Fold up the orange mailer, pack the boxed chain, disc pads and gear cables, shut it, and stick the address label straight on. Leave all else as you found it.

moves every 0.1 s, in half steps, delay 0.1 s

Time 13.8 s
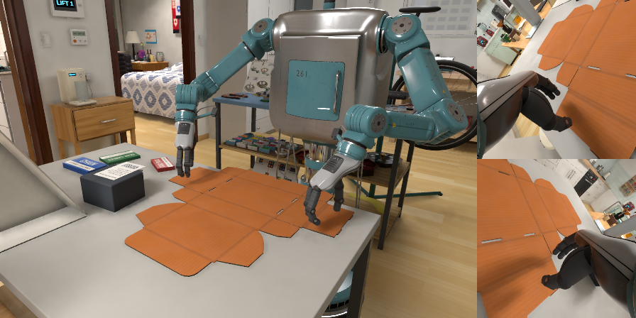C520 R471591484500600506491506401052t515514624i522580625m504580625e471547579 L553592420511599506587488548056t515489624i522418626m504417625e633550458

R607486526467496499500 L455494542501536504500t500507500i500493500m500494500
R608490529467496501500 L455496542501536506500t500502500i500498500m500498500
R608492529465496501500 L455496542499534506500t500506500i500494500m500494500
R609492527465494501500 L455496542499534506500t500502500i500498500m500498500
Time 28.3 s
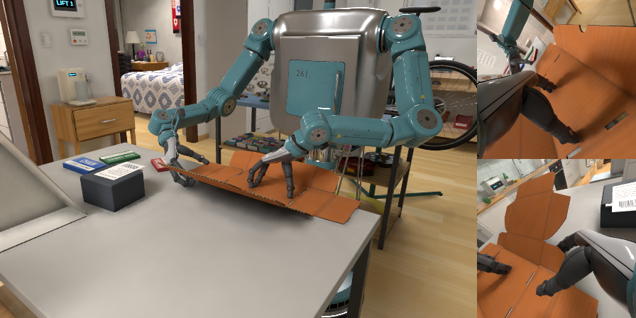C520 R474596482584552485467527410087t516496624i521598626m504598625e487558565 L528602465488598486581502441096t515513622i521395625m504393625e621556463

Li500497499m501505502
Lm501505502
hold
R502496509503496505500
R508484528509490516500 Li500501500
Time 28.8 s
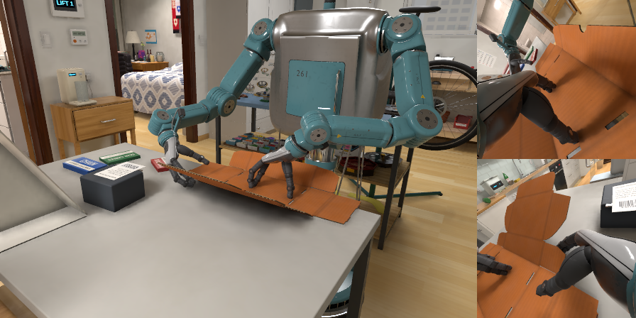C520 R474596482584553486468528409087t516496624i521599626m504598625e487558565 L528602465488598486581502441096t515513622i521393624m504393625e622556463

R515474538513484525500
R522468533514482530500i500498500
R532466525514484530500
R539470518512486529500i501498500
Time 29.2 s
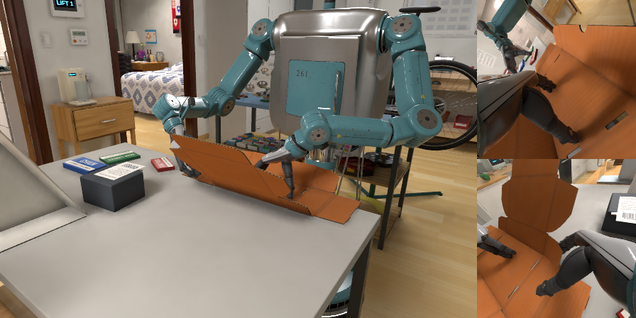C520 R478590490571570501472530409088t516496624i521599625m504598625e485559573 L528602465488598486581502441096t515513622i521394624m504393625e622555463

R543472507512488531500i501498500 Lm501506501
R548476496512488531500i501497500
R551482482508492530500
R553490472504496531500 Li500501501
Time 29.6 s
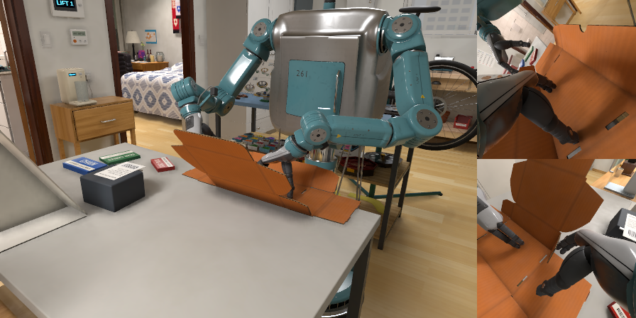C520 R488585490553584512471531409087t516496624i521597625m504598625e486559573 L528602465488598486581502441096t515513622i521394624m504393625e621556463

R552500466499500533500
R551510462493504531500i501499501
R545520460490508531500i501500501
R539530461488512530500
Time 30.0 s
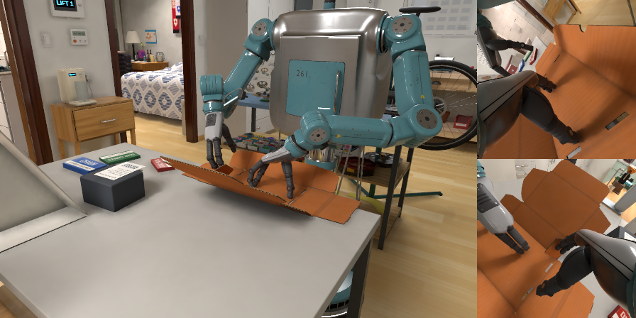C520 R497587483531595508462520410086t516496624i521596626m504598625e491562569 L528602465488598486581502441096t515513622i521394624m504393625e621556463

R532540464482514527500i500501500 Lm501506502
R524548464477514520500
R520524490483508511500
R522474533496502501500i500502500 Lm500506502
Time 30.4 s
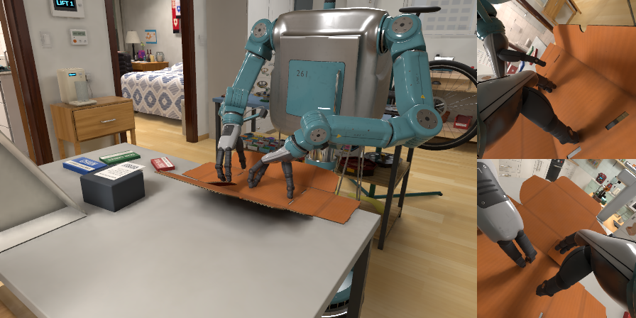C520 R503595476517598494452502412087t516496624i521597626m504598625e499567571 L528602465488598486581502441096t515513622i521394624m504393625e621556463

R525436565504496493500
R525424575508492489500
R512444580500492488500
R490480588484492487500
